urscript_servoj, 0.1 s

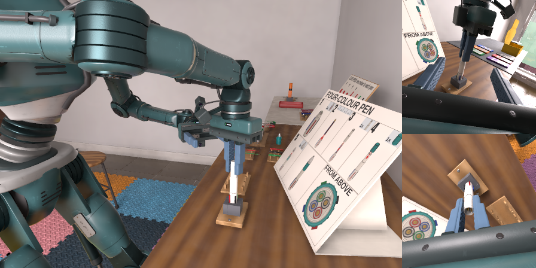R joints 89 -4 -103 70 -87 78 10, 463 87 122, 1 0 -100, -89 45 -1, 15. L joints -26 42 0 119 -51 34 -93, 380 183 149, 61 -80 -2, -80 -61 0, 79. Torso joints 386. Base. Camera 569 -506 377, -29 92 -28, 96 30 -1
servoj([1.5540, -0.0654, -1.7904, 1.2184, -1.5181, 1.3530, 0.1786]) # right
rq_move(221) # right
servoj([-0.4472, 0.7262, -0.0012, 2.0826, -0.8898, 0.5873, -1.6284]) # left
rq_move(71) # left
set_torso([0.386])
set_base([0.000, 0.000, 0.0000])

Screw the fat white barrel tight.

servoj([1.5558, -0.0615, -1.7924, 1.2220, -1.5128, 1.3454, 0.6745]) # right
rq_move(232) # right
